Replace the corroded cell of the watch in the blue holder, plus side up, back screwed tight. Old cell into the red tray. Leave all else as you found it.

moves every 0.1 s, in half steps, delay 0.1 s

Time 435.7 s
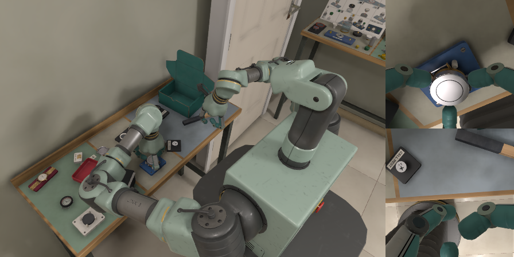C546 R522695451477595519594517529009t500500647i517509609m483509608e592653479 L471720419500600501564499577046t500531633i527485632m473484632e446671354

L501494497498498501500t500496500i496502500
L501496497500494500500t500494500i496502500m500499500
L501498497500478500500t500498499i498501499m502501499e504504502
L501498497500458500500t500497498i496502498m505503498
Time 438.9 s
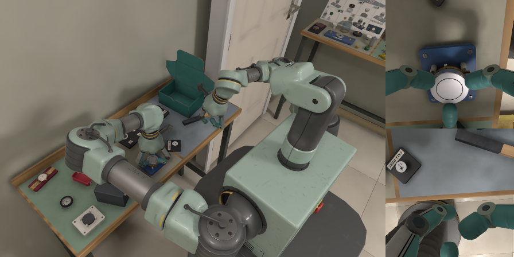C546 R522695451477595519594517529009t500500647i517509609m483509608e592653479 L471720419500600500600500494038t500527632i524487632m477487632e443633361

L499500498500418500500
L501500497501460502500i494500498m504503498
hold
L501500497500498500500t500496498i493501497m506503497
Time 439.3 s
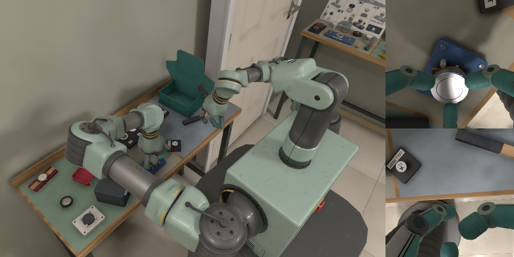C546 R522695451477595519594517529009t500500647i517509609m483509608e592652479 L471719419499600500595501531038t500527632i523487632m477487632e444631362

Lt500495498i492502497m507504497
hold
Lt500496499i494501498m506503498
Lt500499499i498501499m502501499
L500500496500508500500t500501500i501500500m499500500
L500500496500530500500t500503500i502499500m498499500
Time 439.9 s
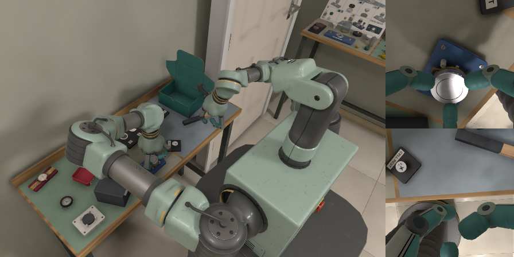C546 R522695451477595519594517529009t500500647i517509609m483509608e592652479 L471719419499600500595501532038t500527632i523487632m476487632e444631362

L500500496502556499500t500503500i503498500m497498500
L501498497502586499500
L501498497500606500500
L501496497500618500500t500501500
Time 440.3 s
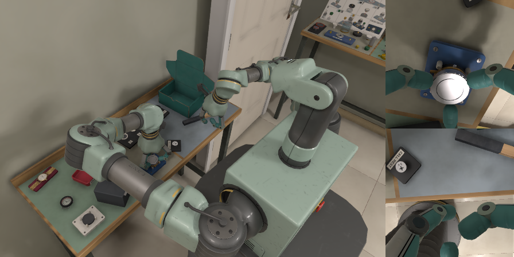C546 R522695451477595519594517529009t500500647i517509609m483509608e592652479 L471720419500600500600500494044t500530632i525485632m474486632e443635360

L501498497500622500500
L501498497500622500500
L501498497500624500500
L501498497500622500500
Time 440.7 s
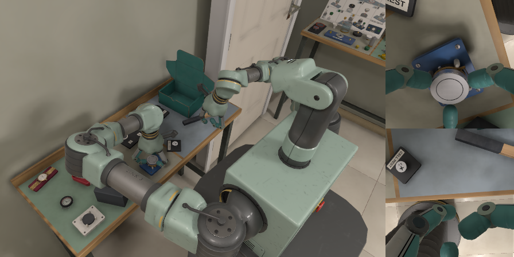C546 R522695451477595519594517529009t500500647i517509609m483509608e592652479 L471720419500600500568500427045t500530632i526485632m473485632e442640359

L499496498502622499500i501500500
L501498497500622500500i501500501e498540489
L501496497500624500500
L502498496500624500500
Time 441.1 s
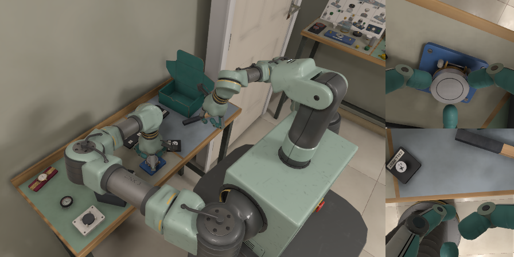C546 R522695451477595519594517529009t500500647i517509609m483509608e592652479 L471720419500600500498500400045t500530632i526485632m473485632e441646357

L501498497500622500500
L501498497500622500500
L501498497500622500500
L501498497500624500500
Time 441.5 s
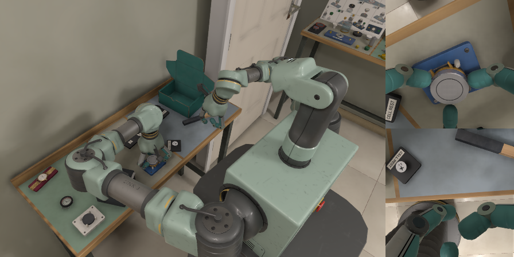C546 R522695451477595519594517529009t500500647i517509609m483509608e592652479 L471720419500600500429500429045t500530632i527485633m473485632e441651356

L501498497500624500500
L501498497500622500500e506536498
L502498499502622499500
L502498499502622499500
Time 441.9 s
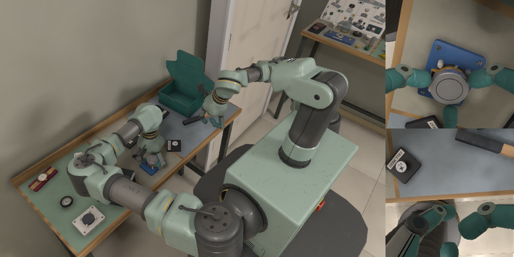C546 R522695451477595519594517529009t500500647i517509609m483509608e592652479 L471720419500600499400500498045t500530632i527485633m473485632e442657355

L501496497500624500500
L501496497500622500500
L501498497500622500500
L501498497502622499500
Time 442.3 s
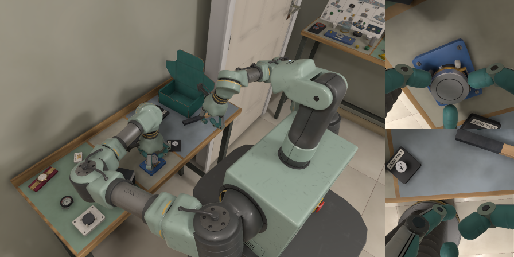C546 R522695451477595519594517529009t500500647i517509609m483509608e592652479 L471720419500600499427501568045t500530632i527485633m473485632e443661355

L501498497500624500500e512536500
L501498497501624502500
L501498497501624502500
L501496497502622499500
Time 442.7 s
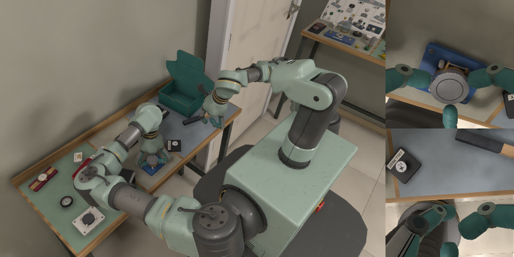C546 R522695451477595519594517529009t500500647i517509609m483509608e592652479 L471720419500600499496501600045t500530632i527485633m473485632e445667354

L501496497500622500500
L501498497500622500500e517536501
L501498497500616500500
L501498497500580500500
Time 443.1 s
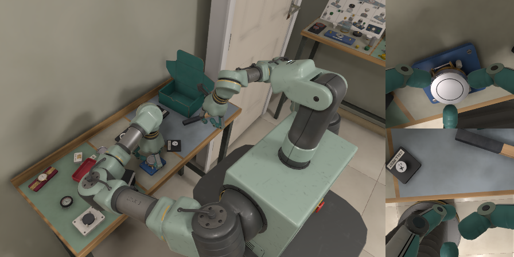C546 R522695451477595519594517529009t500500647i517509609m483509608e592652479 L471720419499600500566501575045t500530632i527485633m473485632e447672354

hold
L501498497500510500500
hold
hold
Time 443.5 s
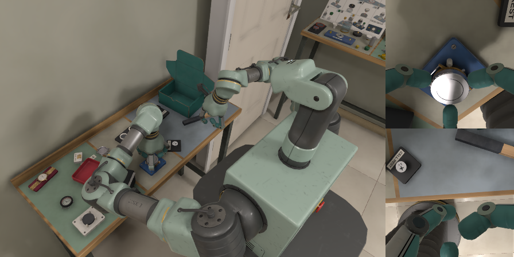C546 R522695451477595519594517529009t500500647i517509609m483509608e592652479 L471720419499600500583501555045t500530632i527485633m473485632e448673354

L501498497502500499500t500498501i496502500m503501501
Lt500497501i495503500m504502501
Lt500496500
L501496497500494500500t500494500i499500500m501500500
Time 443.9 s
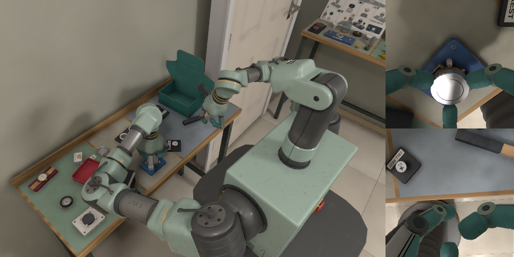C546 R522695451477595519594517529009t500500647i517509609m483509608e592652479 L471720419500600500583500555040t500528633i524486633m475486633e448674354

L501498497500478500500t500498499i497501498m503501498
L501498497500456500500t500496498i493504496m507504496
L501498497500424500500t500495496i489506494m511506494
L501498497500398500500t500496498i493504497m507504497
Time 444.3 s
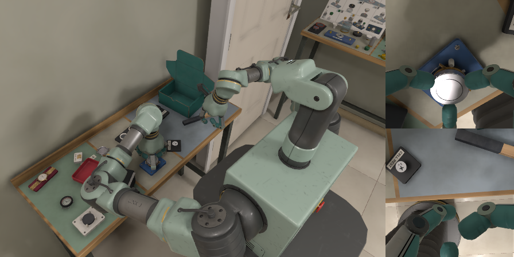C546 R522695451477595519594517529009t500500647i517509609m483509608e592652479 L471720419500600500568500574038t500527633i523487632m477486632e447671354

L501500497500380500500t500498498i495502498m504503498e492480503
L501500497500374500500t500497498i494502498
L501500497500374500500
L501498497500374500500
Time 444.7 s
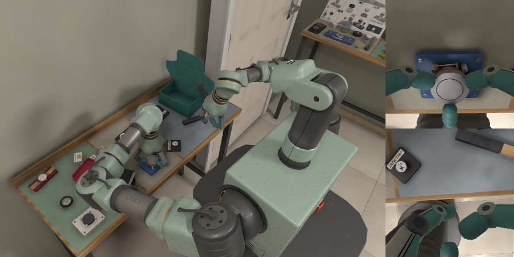C546 R522695451477595519594517529009t500500647i517509609m483509608e592652479 L471720419500600500498500600038t500527632i523487632m477487632e445666354

L501498497500374500500
L501498497500372500500
L501500497500372500500e496478505
L501500497500372500500
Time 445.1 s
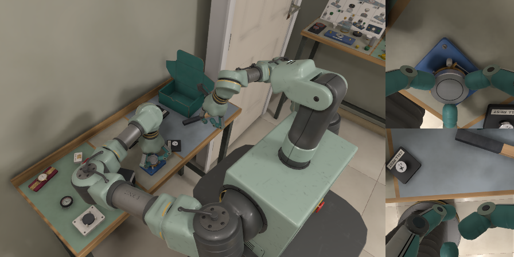C546 R522695451477595519594517529009t500500647i517509609m483509608e592652479 L471720419500600500427500568038t500527632i523487632m477487632e443660355

L501500497500374500500
L501500497500374500500
L501500497500374500500
L501498497500374500500
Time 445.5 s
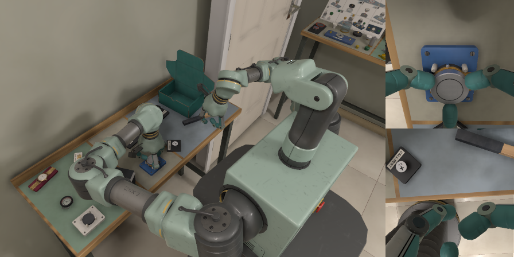C546 R522695451477595519594517529009t500500647i517509609m483509608e592652479 L471720419500600500400500496038t500527632i523487632m477487632e442655355

L501500497500374500500e499480506
L499500498500372500500
L502500499500372500500
L501500497498372501500
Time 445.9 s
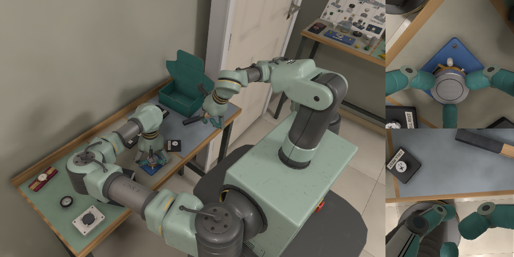C546 R522695451477595519594517529009t500500647i517509609m483509608e592652479 L471720419500600500433500426038t500527632i523487632m476487632e441650356

L501500497500374500500
L499500498500374500500
L499500498500374500500
L501500497500374500500
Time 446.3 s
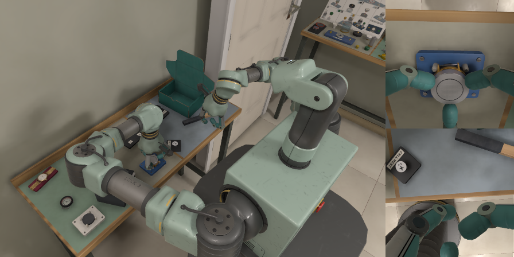C546 R522695451477595519594517529009t500500647i517509609m483509608e592652479 L471720419500600500506500400038t500527632i523487632m476487632e441644357

L501500497500374500500
L501500497500374500500e504476510
L501498497500372500500
L500498496500372500500
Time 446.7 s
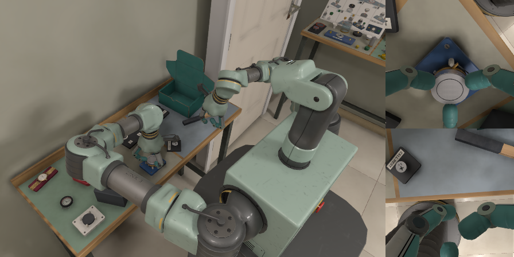C546 R522696451477595519594517529009t500500647i517509609m483509608e592653479 L471720419500600500575500434038t500527632i523487632m476487632e442639359

L500498496500374500500e505474508
L501498497500376500500
L501496497500390500500
L501496497500410500500
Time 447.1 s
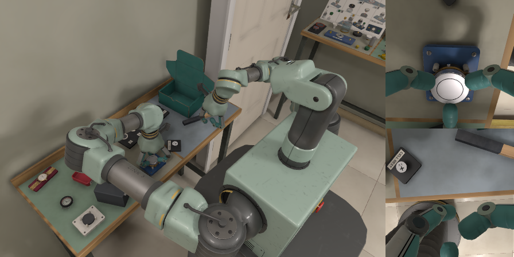C546 R522695451477595519594517529009t500500647i517509609m483509608e592652479 L471719419500600500600500504038t500527632i523487632m476487632e443633361

L501490497500446500500
L501484497t500496499i493503497m506503498
L501474497500494500500t500495498i493504496m507503497
L501470497m508504497
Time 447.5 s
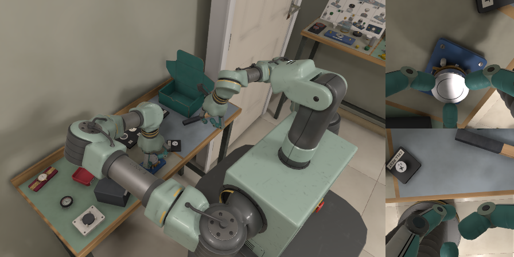C546 R522695451477595519594517529009t500500647i517509609m483509608e592652479 L471718419500600500596500528037t500527632i522487632m476487632e444629361

L501476497t500494497i492505496m509505496
hold
hold
L501496497
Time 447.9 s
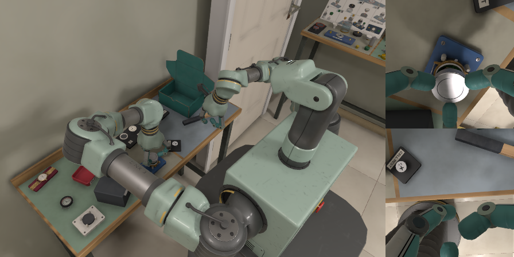C546 R522695451477595519594517529009t500500647i517509609m483509608e592652479 L471715419500600500596500528037t500527632i522487632m477487633e444627361

hold
L500494500502502499500
L496482509502514499500
L492472524500528500500
L487476546500548500500
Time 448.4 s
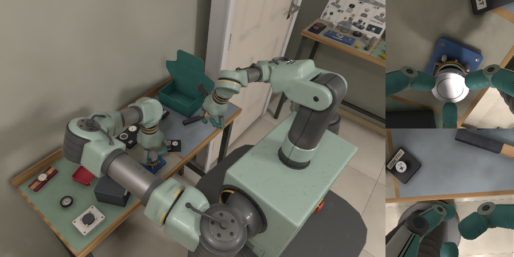C546 R522695451477595519594517529009t500500647i517509609m483509608e592652479 L471713421500600500598500521037t500527632i522487632m477487633e444627361

L485488562500564500500
L483502570500576500500
L479508572500578500500
L481518571502578499500
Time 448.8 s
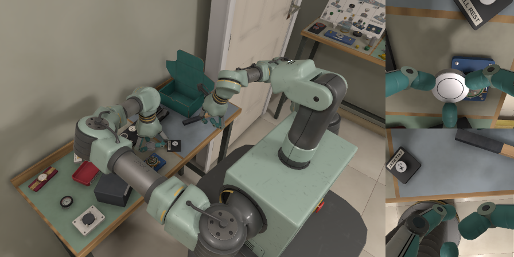C546 R522695451477595519594517529009t500500647i517509609m483509608e592652479 L467712434501600500598499478037t500527632i522487632m477487633e449633368

L482530566503572501500
L488548545503552501500
L493558523501530502500
L496554505
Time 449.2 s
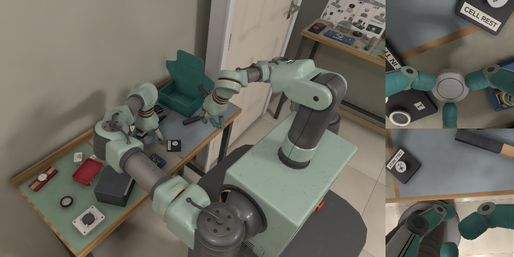C546 R522695451477595519594517529009t500500647i517509609m483509608e592652479 L465718443501600500585499447037t500527632i522487632m477487633e454642374

L499538498
L501520497
hold
hold
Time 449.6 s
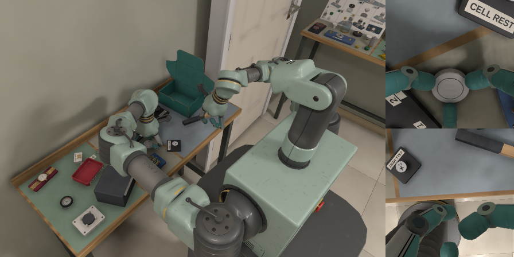C546 R522695451477595519594517529009t500500647i517509609m483509608e592652479 L465726444500600500583500445037t500527633i522487632m477487633e456648376

hold
hold
Lt500495498i494504497m507504496
Lt500498499i498502499m502501499
Lt500501500i501500500m499500500
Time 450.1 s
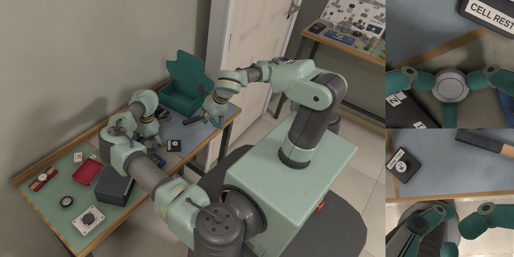C546 R522695451477595519594517529009t500500647i517509609m483509608e592652479 L465726444500600500583500445037t500527633i522487632m477487632e456648376

Lt500502500i502499500m498499500
Lt500504500i503498500m497498500
Lt500504500i504497500m496497500
Li504498500m497498500
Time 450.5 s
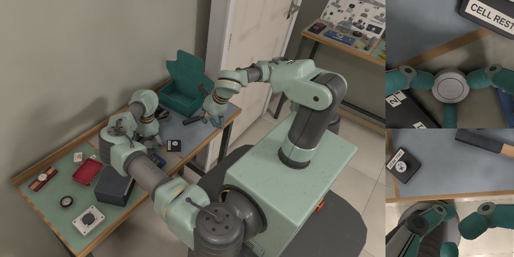C546 R522695451477595519594517529009t500500647i517509609m483509608e592652479 L465726444500600500583500445043t500531633i524485632m474485632e456648376

hold
hold
L500494496
L500490496
L501478497
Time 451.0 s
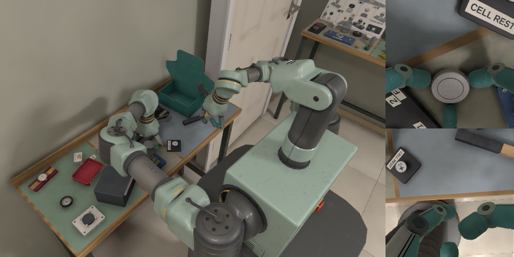C546 R522695451477595519594517529009t500500647i517509609m483509608e592652479 L465725444500600500583500445048t500532633i527484632m472484633e456648376

L501464497
L501440497
L501428497
L501442497
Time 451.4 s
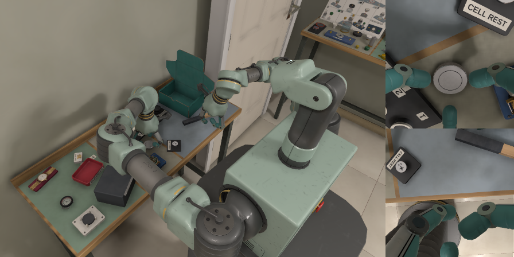C546 R522695451477595519594517529009t500500647i517509609m483509608e592652479 L465718444500600500583500445048t500532633i527484632m472484633e455642375

hold
L500492496
hold
hold
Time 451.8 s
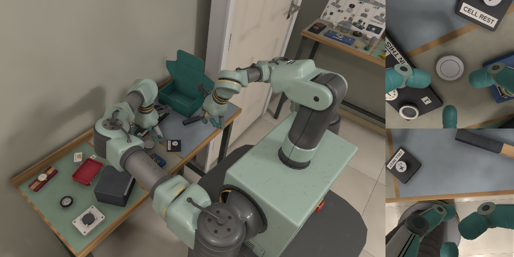C546 R522695451477595519594517529009t500500647i517509609m483509608e592652479 L465713444500600500583500445048t500532633i527484632m472484633e454640375

R482504483495500508500 L503486486500528500500t500497500i497502500m504502500
R461510468489498516500 L507474474500556500500t500496500i496502500
R438518451482496528500 L509464469502576499500i496502500m504502500
R426522443478494533500 L507464467500580500500t500495500i496502500m504502500
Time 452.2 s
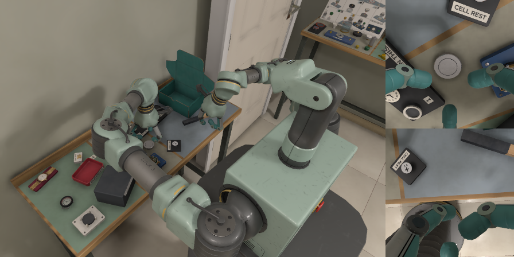C546 R518697448471594515593524529009t500500647i517509609m483509608e590658478 L465711441500600500570500429042t500529633i525486632m475486633e452639372

R419526435474492538500 L507464467500580500500t500499500i500501500m501500500
R412530432472492539500 L510464468500580500500t500497499i497502499m503502499
R411530431472492542500 L510464468499580498500t500498500i498501500m502502500
R409532432472494542500 L510466468499582498500t500499499i497501499m502502499
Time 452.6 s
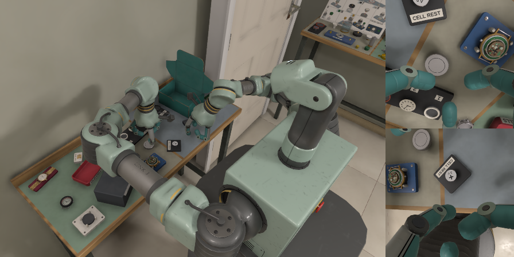C546 R504701438452588501585546528009t500500647i517509609m483509608e588670474 L467705437500600500533500405037t500526632i523487632m477487632e449638368

R412532432472494542500 L507466467500580500500t500497498i494503497m506503497
R414534436475494539500 L507466467500580500500t500501500i499501500m501500500
R428538446482494531500 L507466467500580500500t500498500i497502499m504502499
R442542461488496522500 L510466468500580500500t500501501i501500501m499500501
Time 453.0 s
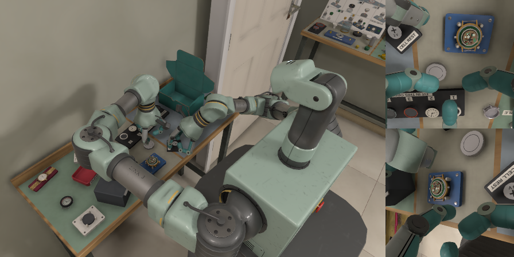C546 R485708424431570483567571520009t500500647i517509609m483509608e585692461 L468699430500600500476500403029t500524631i518489631m482489631e445637363

R462542477 L510468468500580500500t500499501i502499502m498499502
R475536487e495522482 L509472469498580501500e490512485
R490522495e495520482 L509478469498580501500m498499501
Re499514487 L509488469500580500500
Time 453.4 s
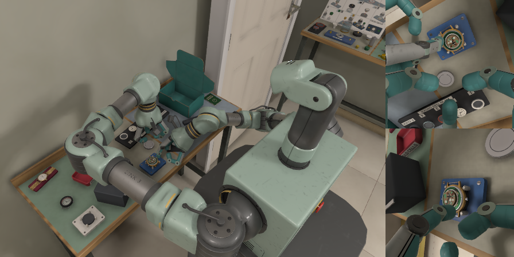C546 R478715420426564479562576518009t500500647i517509609m483509608e584698456 L470693425500600500432500427030t500523632i520489633m480489633e442638360

R501500497 L509510469500578500500
L510536470500572500500
L506568480500550500500
L504590488500526500500
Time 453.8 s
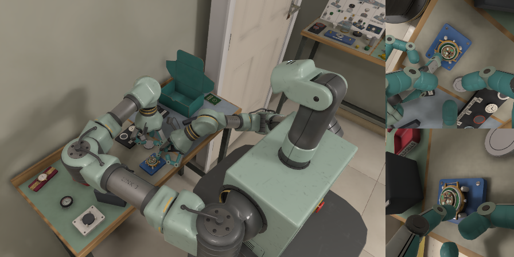C546 R478716420426564479562576518009t500500647i517509609m483509608e584699455 L471697420500600500406500466031t500523633i520488633m480488633e441646357

L501590494
L502576496e513572494
L502544499500500500500
L503520498
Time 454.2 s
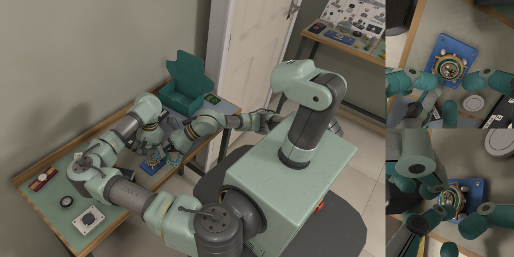C546 R478716420426565479562576518009t500500647i517509609m483509608e584699455 L471712419500600500404500473031t500523633i520488633m480488633e443659355

hold
hold
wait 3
R502498499
hold
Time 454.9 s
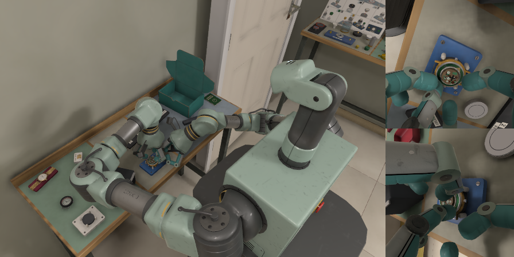C546 R478716420426565479562576518009t500500647i517509609m483509608e584699455 L471714419500600499404500473031t500523633i520488633m480488633e443660355

hold
R501500497 L499512498
R499502498 L499526498
R498504497 L502532499
R498504497 L502526499
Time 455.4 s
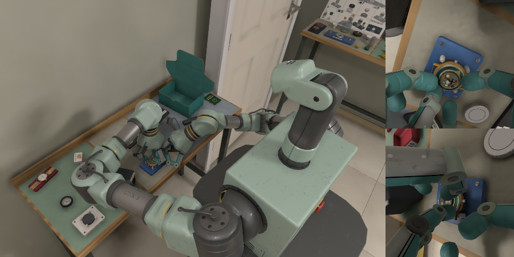C546 R478717421426565479562576518009t500500647i517509609m483509608e584699455 L471717419500600499404500473031t500523633i520488633m480488633e443661355

L502514499
R499502498
hold
hold
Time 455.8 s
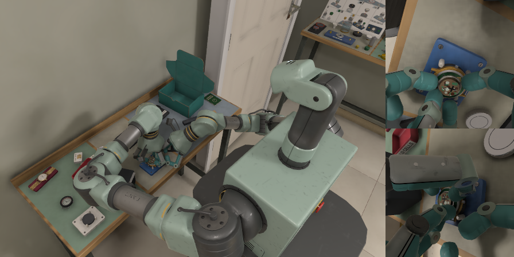C546 R477718420426565479562576518009t500500647i517509609m483509608e584700454 L471720419500600499404500473031t500523633i520488633m480488633e444664355

hold
Lt500495500i496502500m504502500
L501498497i495503500
Lt500495500m504502500
Lt500496500i495503500m504502500
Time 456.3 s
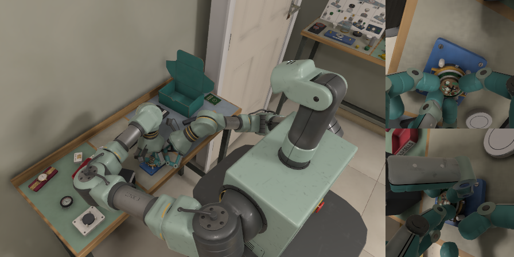C546 R477718420426564479562576518009t500500647i517509609m483509608e584700454 L471720419500600499404500473022t500519633i516491633m483490633e444664355

Lt500497500i495503500m504502500
Lt500497500i495503500m504503500
Lt500501500i500500499m504503500
L502498499501500502500t500498498i496502497m504502498
